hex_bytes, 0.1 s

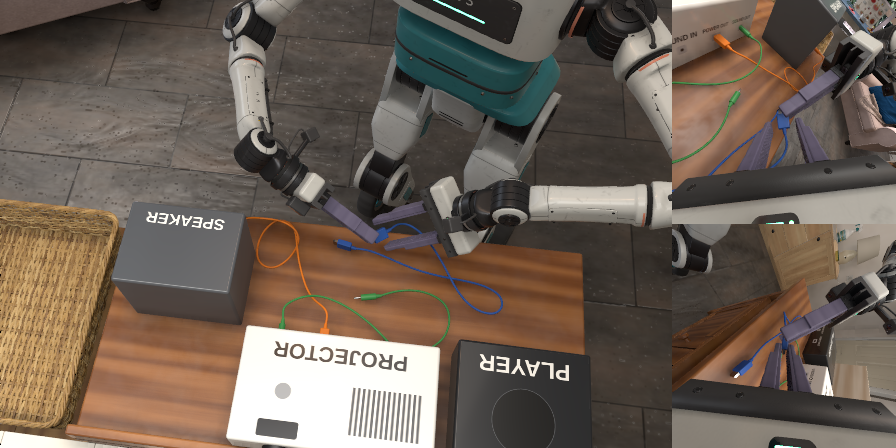R 51 1185 561, 77 50 -39, 28 -82 -50, 10. L 85 1189 567, -73 67 12, -41 -57 71, 43. Base. Camera 1258, -1 90 44, 100 1 0

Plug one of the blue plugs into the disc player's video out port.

800800800800800800FF2800801800810808813FA6800800800
